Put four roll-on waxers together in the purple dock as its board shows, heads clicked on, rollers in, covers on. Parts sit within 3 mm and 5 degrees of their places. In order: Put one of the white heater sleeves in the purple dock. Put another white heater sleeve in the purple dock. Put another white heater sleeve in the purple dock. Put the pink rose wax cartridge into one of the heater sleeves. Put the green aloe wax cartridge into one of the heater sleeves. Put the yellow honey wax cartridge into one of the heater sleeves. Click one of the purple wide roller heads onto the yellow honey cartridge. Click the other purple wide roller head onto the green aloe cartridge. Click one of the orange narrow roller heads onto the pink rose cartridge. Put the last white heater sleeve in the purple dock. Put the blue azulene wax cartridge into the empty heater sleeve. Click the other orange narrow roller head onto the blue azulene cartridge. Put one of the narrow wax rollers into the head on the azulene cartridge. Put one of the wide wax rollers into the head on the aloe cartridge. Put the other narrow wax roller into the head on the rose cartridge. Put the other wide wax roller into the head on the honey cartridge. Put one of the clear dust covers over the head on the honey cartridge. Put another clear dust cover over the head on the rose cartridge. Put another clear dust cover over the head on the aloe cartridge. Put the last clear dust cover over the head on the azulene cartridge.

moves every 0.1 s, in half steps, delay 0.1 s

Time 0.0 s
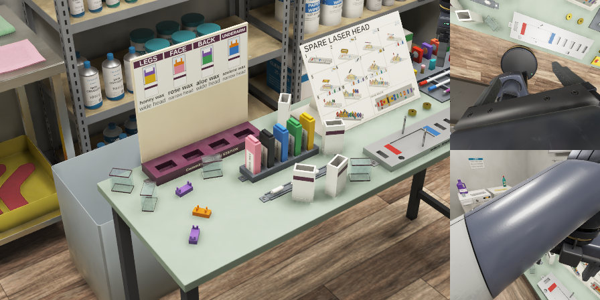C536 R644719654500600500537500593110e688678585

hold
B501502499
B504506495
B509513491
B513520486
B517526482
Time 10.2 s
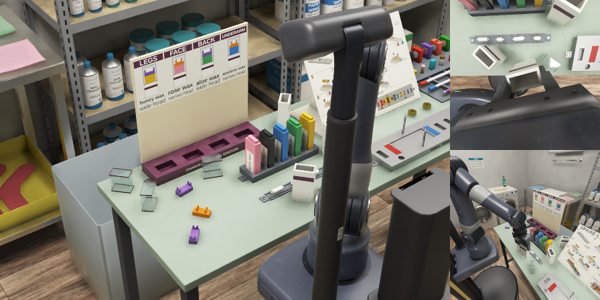C536 R577769629487598513564499576058e568664554

R405462535502508502500
R404468537502506502500
R402472537502506502500
R402472537504506502500
R402470537504506502500
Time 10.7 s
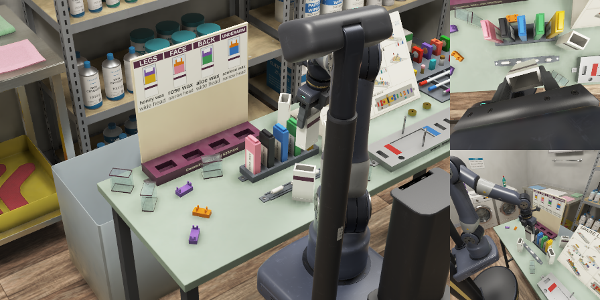C536 R552758638487598515569498572058e564664554

R401470535502506502500
R403472535502506502500
R404472537502506502500
R404476537502506502500
R404484539502508502500
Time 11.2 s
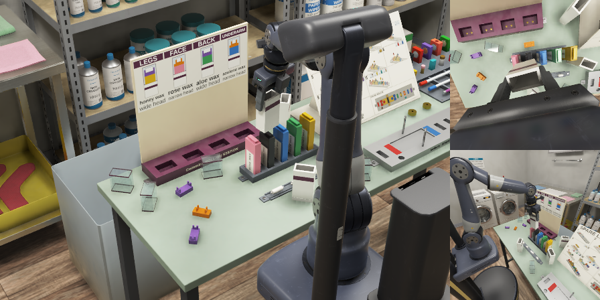C536 R525750648488598518573496568058e559665563

R408504545504508502500
R415528550504508502500
R431554550504508502500
R447572548502506502500
R461584547502506500500
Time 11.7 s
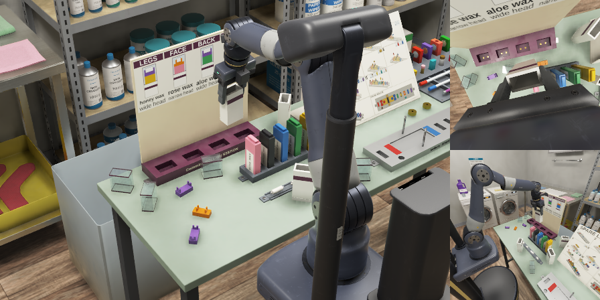C536 R501754661489597522578495562058e546672578

R471588544504506500500
R480578536504506502500
R485562528502504502500
R492542517
R497524508502502500500
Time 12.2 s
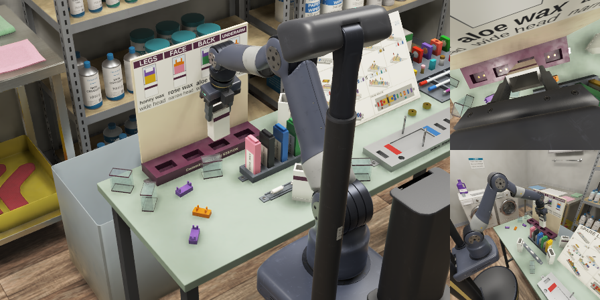C536 R492776672490597524582494557058e536682592

R502510502
R502506500
hold
hold
hold
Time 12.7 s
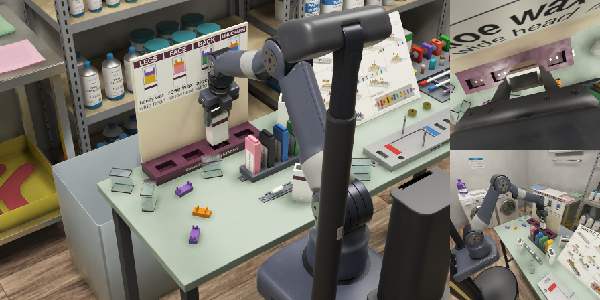C536 R491780673491596525582493557058e535684594

hold
hold
R504494498
hold
R504496498
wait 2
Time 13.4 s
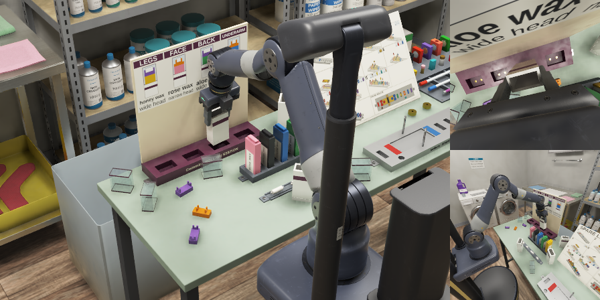C536 R492780673490596525582493557058e535684594

R506500497
R510502497
R508510499
R504516500
R502516498
R502508496
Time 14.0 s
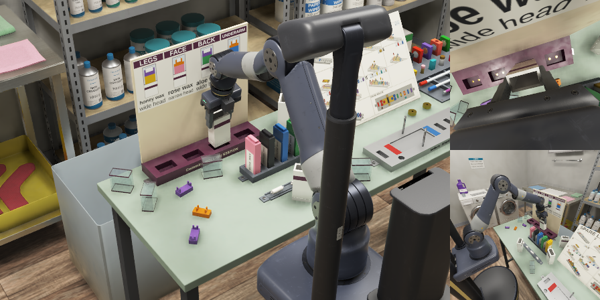C536 R493782673490596525582494557058e535685595

R499502494498500500500
R499500494496500500500
R502504500492500499500
R502506504486500500500
R505512506484500500500
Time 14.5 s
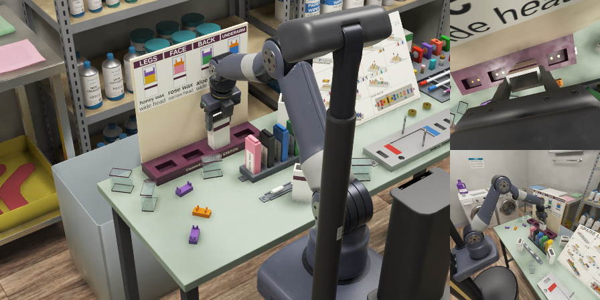C536 R492784672490597523582495557058e535686596

R504516504488500501500
R504518502
R502516500
R502508500498500498500
hold
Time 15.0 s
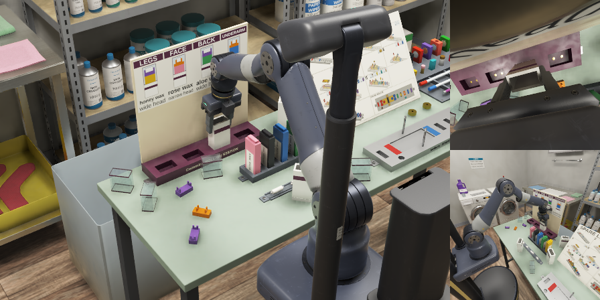C536 R492788674490598515582500557058e534690601

hold
hold
R502502498500500500514
hold
hold
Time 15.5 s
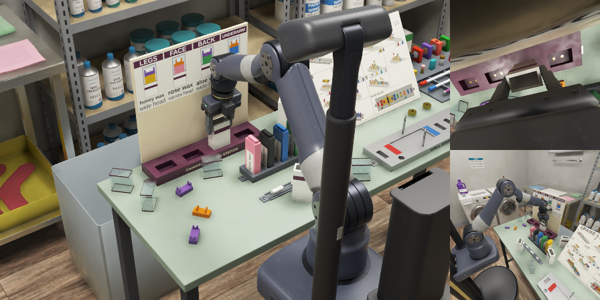C536 R492789674490598514582500557067e534690601

hold
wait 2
R502482498
R502464498
R506450499500502500500
R516446498500504500500
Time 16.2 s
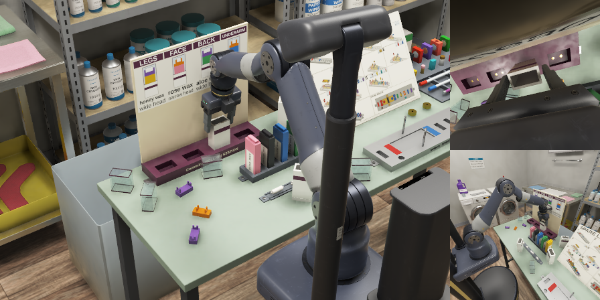C536 R492785674490598514582500557072e534689600

R546450499500508500500
R578462499500514500500
R600476499500516500500
R606486498500514500500
R608490498500514500500
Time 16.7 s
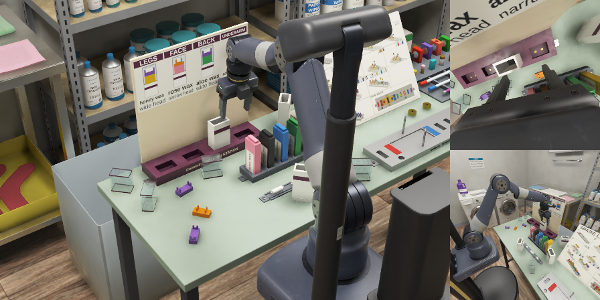C536 R507774674491598515587500549072e543682595

R606490498500514500500
R608490498500516498500
R608492496500516498500
R606492496500514500500
R606492498500514500500
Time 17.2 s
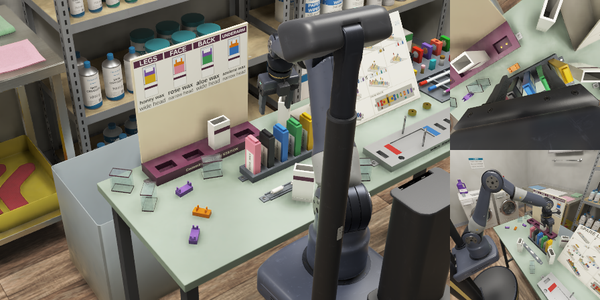C536 R537772674494598516593500536072e556677591

R609492500500514498500
R608494498500514498500
R606500498500516500500
R600510497500518500500
R578528497500516498500
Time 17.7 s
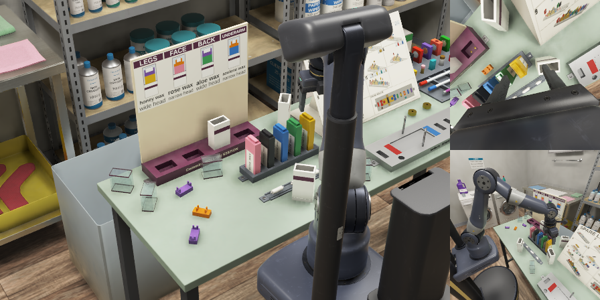C536 R566771674496598517597500523072e567675589

R556542498500514498500
R528540499
R508526499500504500500
R502514500
R500508498
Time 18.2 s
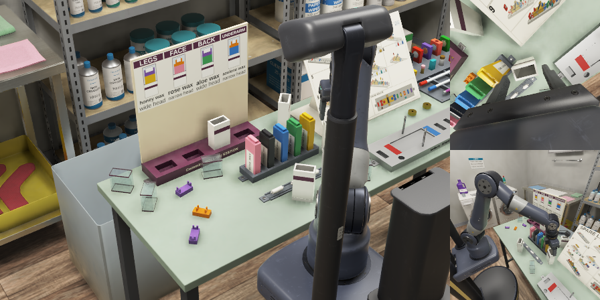C536 R579780673498599517599500513072e571677593

R500502498
hold
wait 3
R498498500
hold
R498500498
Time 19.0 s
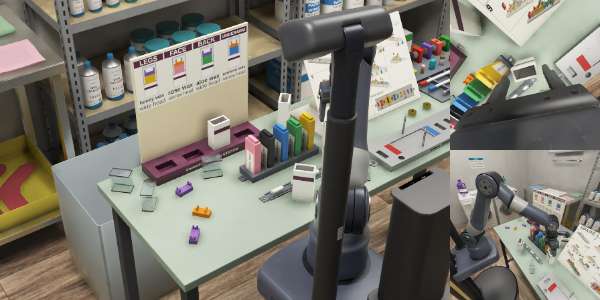C536 R579781674498599517599500513072e571678593

hold
hold
R500510500
R500524500
R500536498
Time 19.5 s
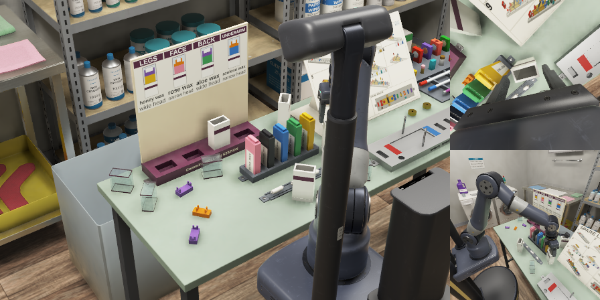C536 R579783674498599517599500513072e571678594

R500538498500500500492
R500532498
R500520498
R500510498
hold
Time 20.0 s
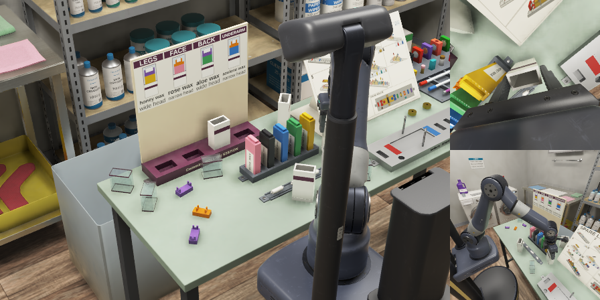C536 R579791673498599517599500513064e572681598

hold
R500498500502500500486
hold
hold
hold
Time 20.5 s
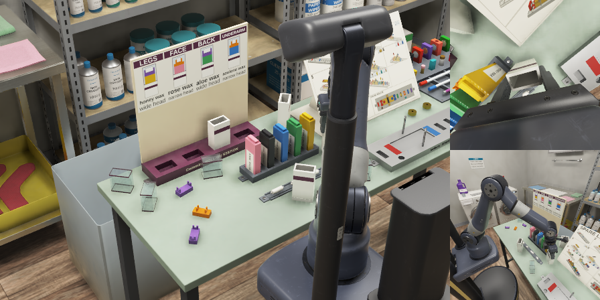C536 R579791674498598517599500513058e572681598

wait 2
R500482498
R500460498500498500500
R500428500500494500500
R500402500500492502500
R500388498502492502500
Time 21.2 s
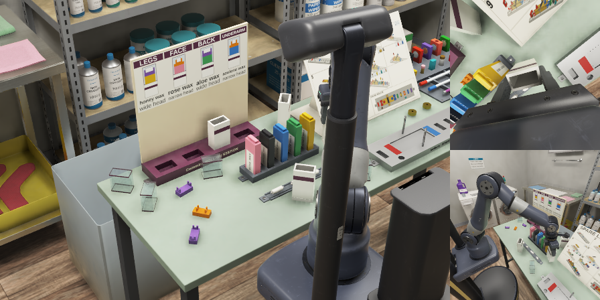C536 R578780674497598517599500516058e571678594

R496388496502492502500
R479392496502490502500
R459400497502488502500
R433426492502488502500
R408450488500490502500
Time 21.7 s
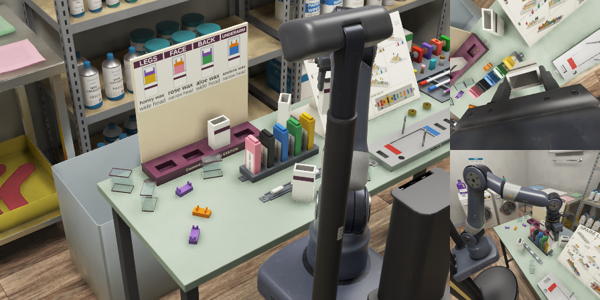C536 R572751673494598519597501525058e569672582

R396476486500490502500
R390494486502490502500
R390502484502490502500
R388502485500492502500
R390502484500492504500
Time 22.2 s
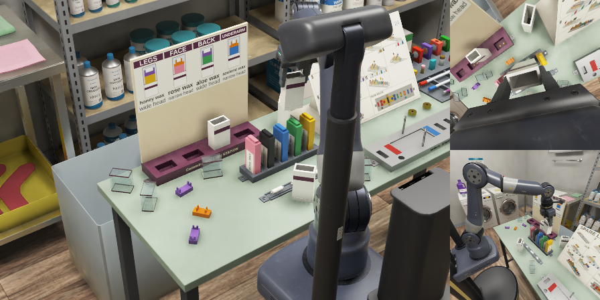C536 R543748669491598519594502534058e561670578

R392504486502490504500
R390504484502490504500
R388502485500492502500
R392502484500492502500
R392504486500490502500
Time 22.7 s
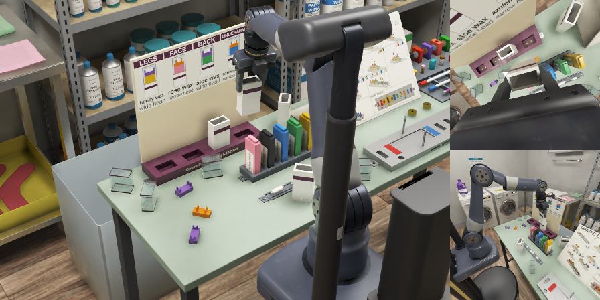C536 R512749665488597519591503541058e552671578

R392504486502490504500
R392510484502492504500
R399524483500490504500
R410544486500488504500
R433570492500490504500
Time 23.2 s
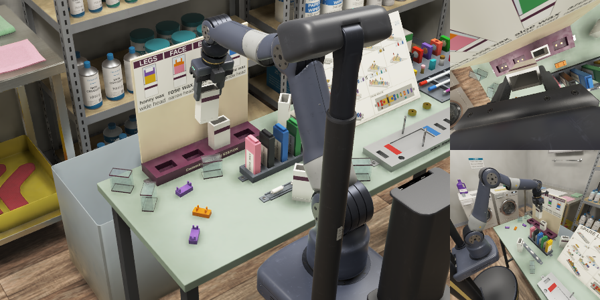C536 R483754661484597519587505550058e540676582

R455590493500490502500
R479590496502490502500
R496576498502492502500
R504554498500496502500
R504532498
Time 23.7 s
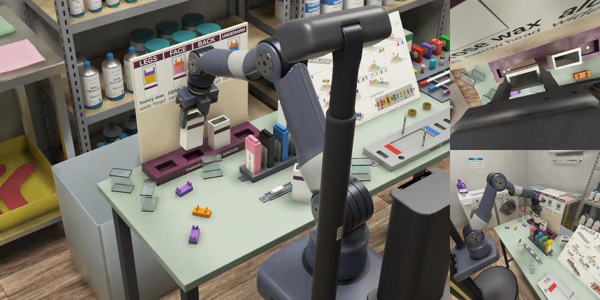C536 R474776660481597518582506557058e531682589

R504514500
R504506500
hold
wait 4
R504496498
hold
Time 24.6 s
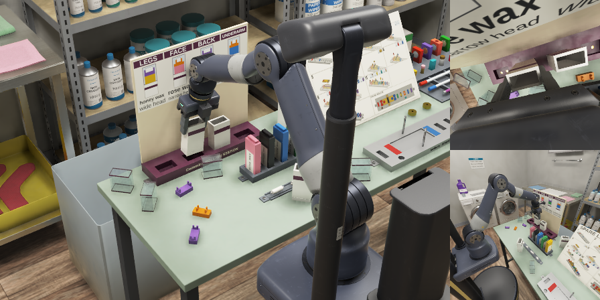C536 R474779660481597518582506557058e531684590

hold
hold
R502508498
R504516498
R504516498
R504508498
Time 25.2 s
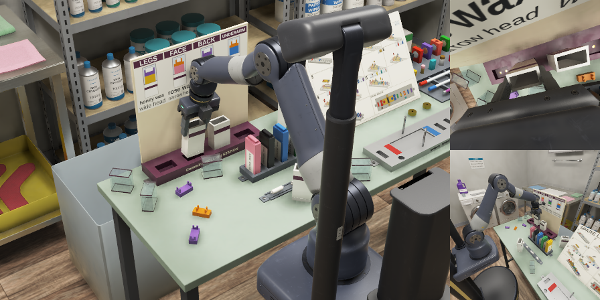C536 R475781660481597518582506557058e530684591

R506504497
R508500499500500498500
R504502500497500492500
R498506500494500487500
R496512500494500485500
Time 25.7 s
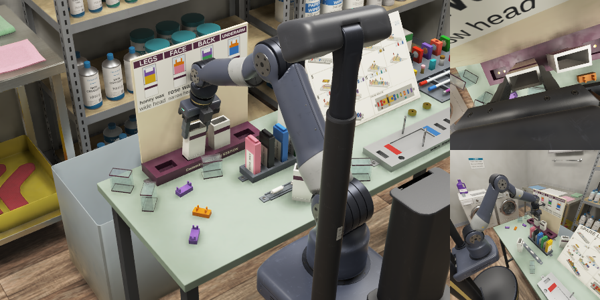C536 R475783660482597517582505557058e530685591

R496516500495500489500
R500518500
R502516498
R502508498500500498500
hold
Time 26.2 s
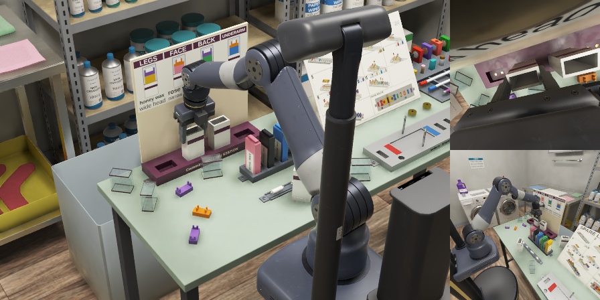C536 R473788661489598514582500557058e526689594

hold
hold
R502500498500500500514
hold
hold
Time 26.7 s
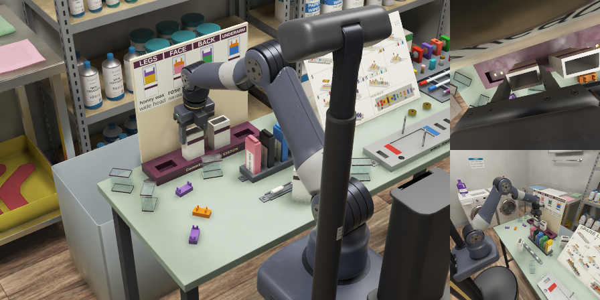C536 R473788660490598515582500557063e525689594

R502498500
hold
hold
R502482500
R502464500
R506454495500502500500
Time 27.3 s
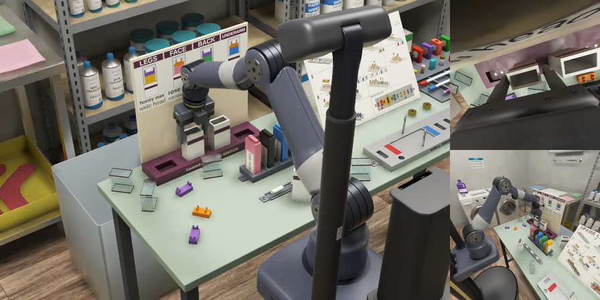C536 R473786661490598514582500557072e525689594

R511454489500504500509
R529452473500512500500
R551450456500520500500
R575458447500526500500
R586472446500530500500
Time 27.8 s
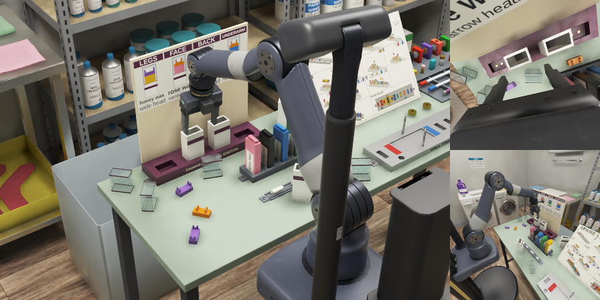C536 R481773654492598516588500548081e532681586

R595488447500530500500
R597498451500526500500
R599502453498526500500
R601502452498526500500
R599504453500526498500
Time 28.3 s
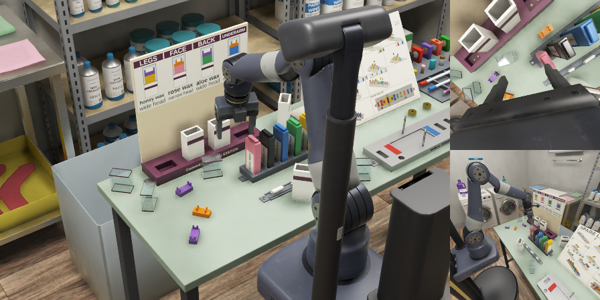C536 R508772640496598517597501522081e547669572

R600504454500526498500
R600504454500526498500
R599504453500526500500
R599506453500528500500
R598510455498528498500
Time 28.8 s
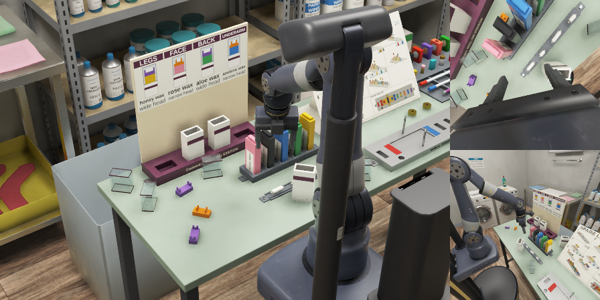C536 R535773627500598518600501498081e560664557

R584518460498526498500
R565524470500522500500
R538526484500514498500
R515524494500508498500
R504516500
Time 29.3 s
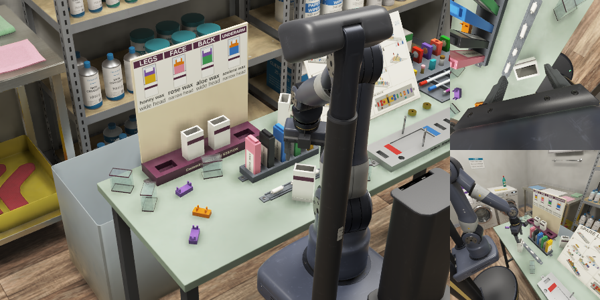C536 R552779619504598517598500478081e564663549

R502508500
hold
hold
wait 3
R498500502
hold
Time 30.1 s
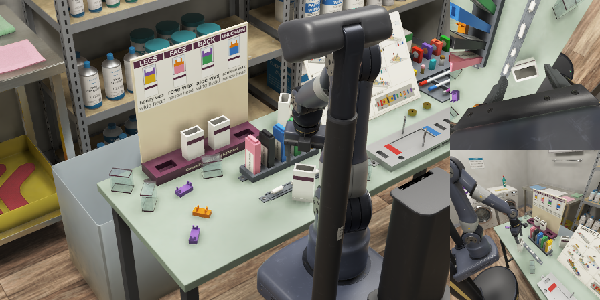C536 R552781619504598517597500478081e564664551

hold
hold
R502512500
R502526500
R502536500
R500540500500500500483
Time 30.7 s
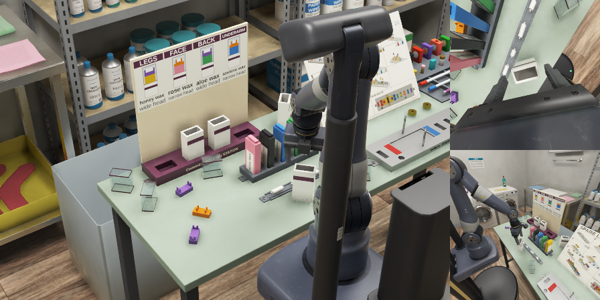C536 R552783619504598517597500478081e563664554

R500534500
R500522500
R502510498
hold
R500500500
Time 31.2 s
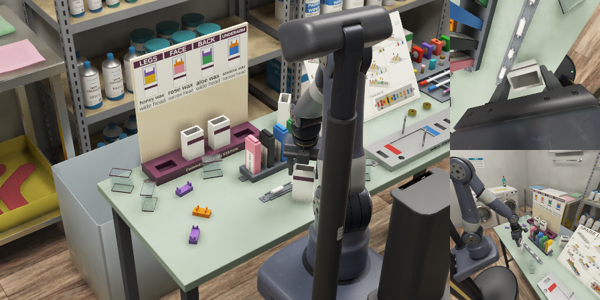C536 R552791619504598517597500478064e561665561

R500500500500500500486
hold
hold
hold
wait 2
R500482502500498500500
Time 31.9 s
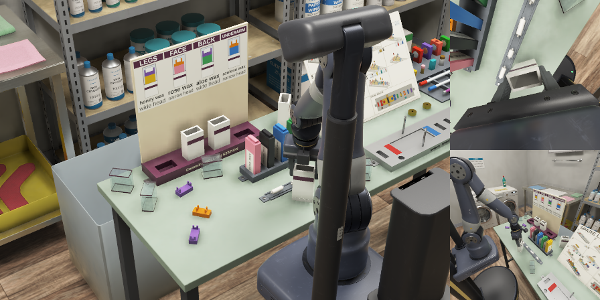C536 R552791619504598517597500478058e561665561

R492464503500494500500
R467446508502486502500
R437438515504478502500
R414448520502474502500
R402468523502476502500
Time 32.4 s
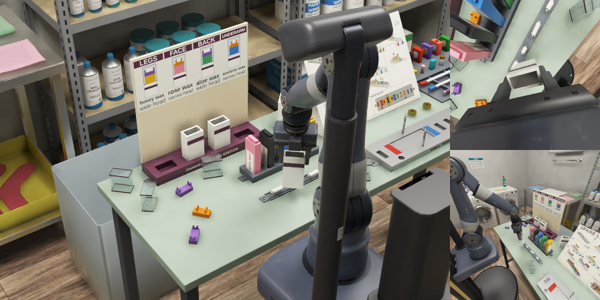C536 R543779621502598519600500490058e562664553

R394480526502476504500
R390484527502476504500
R392488524502476504500
R392488524502476504500
R392486526502478504500
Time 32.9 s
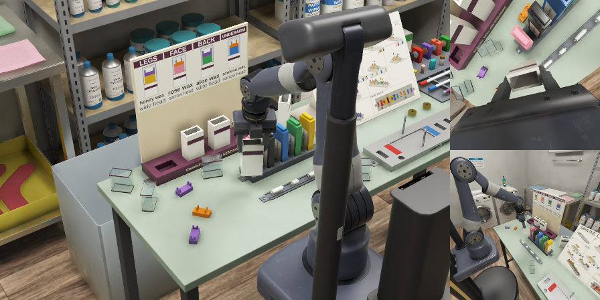C536 R514774628495598521599502513058e555665560

R392486526502478502500
R392488524502478502500
R392488524502476504500
R396488524502476504500
R396490526502478504500
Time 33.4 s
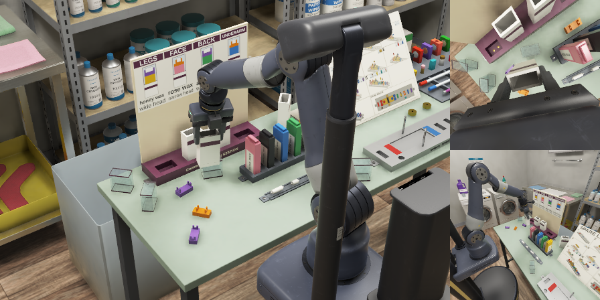C536 R484771635489597521594503534058e542670570

R397502532500476504500
R404514537500474504500
R424528539502478504500
R446534536502482504500
R471530525500488504500
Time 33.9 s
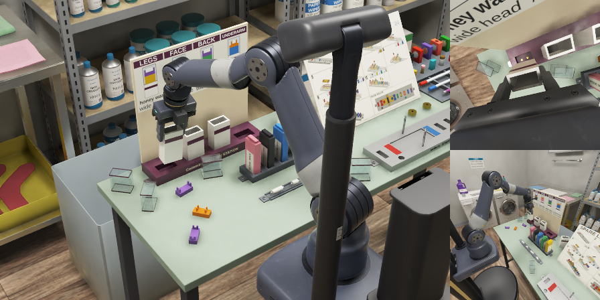C536 R458775644483597518584505553058e526681581

R490522515500494502500
R499512506
R502504502
hold
hold
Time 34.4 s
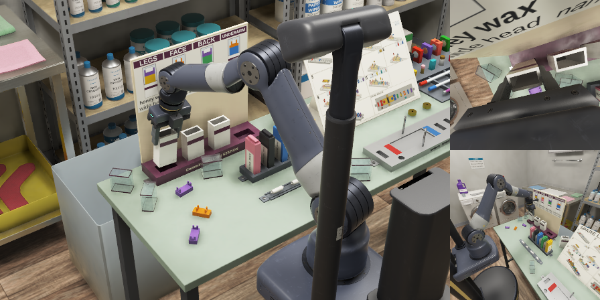C536 R455779647481597518582506557058e522685585

hold
hold
hold
R506496497
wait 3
R502506498
R502516498500498502500
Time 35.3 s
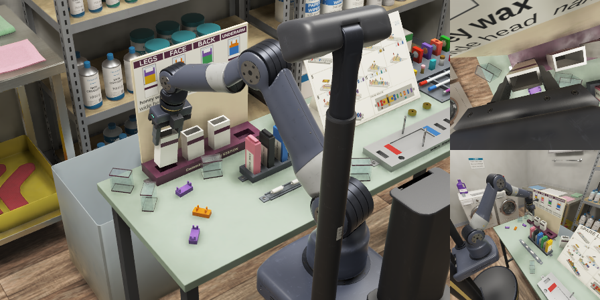C536 R456779647481597518582506557058e522685585

R504516500
R506508499
R506502499500500498500
R506500499500500496500
R502504500497500492500
